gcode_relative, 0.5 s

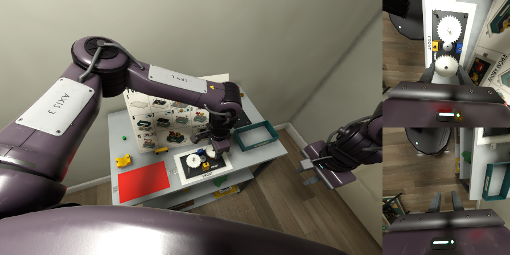R 339 -305 191, 0 0 -100, 89 46 0, 26. L 434 -32 97, 0 0 -100, 89 46 0, 55. Base. Head 9 56. Camera 126 9 689, 56 9 -83, 16 -99 0

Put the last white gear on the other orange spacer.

T2 G91 G1 X0.0 Y0.4 Z-10.2 A0.0 B0.0 C0.0 S44.7
